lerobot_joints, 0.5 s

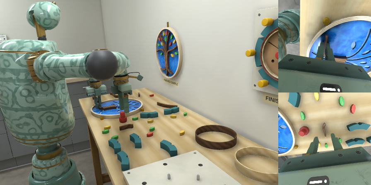R joints 104 62 -101 133 -123 102 35, 363 -247 99, 1 -1 -100, 7 -100 1, 42. L joints 83 32 -97 133 105 -107 49, 302 93 24, 0 0 -100, 100 4 0, 8. Torso joints 325. Base. Camera 113 -1134 416, 33 91 -26, 93 -36 -8
{"right_j1.pos": 104.1, "right_j2.pos": 62.2, "right_j3.pos": -101.2, "right_j4.pos": 132.7, "right_j5.pos": -123.4, "right_j6.pos": 101.7, "right_j7.pos": 34.7, "right_grip.pos": 38, "left_j1.pos": 83.4, "left_j2.pos": 31.6, "left_j3.pos": -97.0, "left_j4.pos": 133.3, "left_j5.pos": 105.1, "left_j6.pos": -106.6, "left_j7.pos": 48.8, "left_grip.pos": 7, "t1.pos": 324.8, "forward.pos": 0.0, "left.pos": 0.0, "turn_left.pos": 0.0}

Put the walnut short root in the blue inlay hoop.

{"right_j1.pos": 104.1, "right_j2.pos": 62.3, "right_j3.pos": -101.2, "right_j4.pos": 132.7, "right_j5.pos": -123.4, "right_j6.pos": 101.7, "right_j7.pos": 34.7, "right_grip.pos": 38, "left_j1.pos": 85.4, "left_j2.pos": 31.5, "left_j3.pos": -96.5, "left_j4.pos": 134.1, "left_j5.pos": 107.4, "left_j6.pos": -106.8, "left_j7.pos": 49.4, "left_grip.pos": 21, "t1.pos": 324.8, "forward.pos": 0.0, "left.pos": 0.0, "turn_left.pos": 0.0}
